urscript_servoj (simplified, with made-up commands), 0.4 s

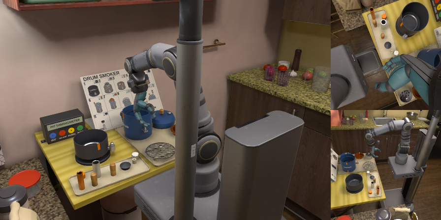R joints -77 11 -78 110 9 84 -26, 316 26 231, -76 -25 -60, 54 27 -79, 41, tips 13 12 104, 20 66 105, 5 66 105. Torso joints 595. Base. Camera -489 519 718, 74 -52 -43, -57 -82 0
servoj([-1.3434, 0.1954, -1.3535, 1.9130, 0.1500, 1.4743, -0.4498])
rq_move(125)
set_thumb([0.013, 0.012, 0.104])
set_index([0.020, 0.066, 0.105])
set_middle([0.005, 0.066, 0.105])
set_torso([0.595])
set_base([0.000, 0.000, 0.0000])

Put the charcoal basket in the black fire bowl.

servoj([-0.8857, 0.2661, -1.3047, 1.9342, 0.3958, 1.2344, -0.8387])
rq_move(124)
set_middle([0.005, 0.067, 0.105])
set_base([0.000, 0.000, 0.0003])
